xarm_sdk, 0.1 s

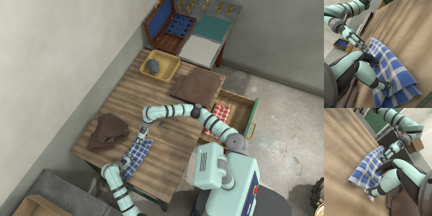R 655 -81 844, 11 2 -99, 9 100 3, 52, tips 12 7 105, 18 72 106, 3 72 105. L 669 88 815, 10 -5 -99, 11 99 -4, 58, tips 13 -3 104, 17 -75 105, 3 -72 105. Base. Camera 250 322 2148, 26 -43 -86, -89 -45 -5
right.set_servo_cartesian([655.2, -81.4, 844.3, 178.1, 5.9, 174.7])
right.set_gripper_position(553)
right.move_thumb(12.2, 6.8, 104.8)
right.move_index(17.7, 71.6, 105.6)
right.move_middle(3.0, 72.1, 105.3)
left.set_servo_cartesian([669.5, 88.4, 815.2, -177.8, 6.2, 174.2])
left.set_gripper_position(609)
left.move_thumb(12.6, -3.1, 103.8)
left.move_index(17.4, -75.2, 104.7)
left.move_middle(3.2, -71.6, 105.1)
base.move(0.0, 0.0, 0.0)

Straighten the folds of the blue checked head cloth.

right.set_servo_cartesian([655.2, -81.3, 844.3, 178.1, 5.9, 174.7])
right.set_gripper_position(554)
right.move_thumb(12.4, 6.8, 104.9)
right.move_index(17.6, 71.5, 105.6)
right.move_middle(2.8, 72.9, 105.4)
left.set_servo_cartesian([669.9, 92.1, 814.5, -177.8, 6.2, 174.2])
left.set_gripper_position(606)
left.move_thumb(12.7, -2.1, 103.8)
left.move_index(17.3, -72.8, 105.4)
left.move_middle(3.2, -72.3, 105.3)
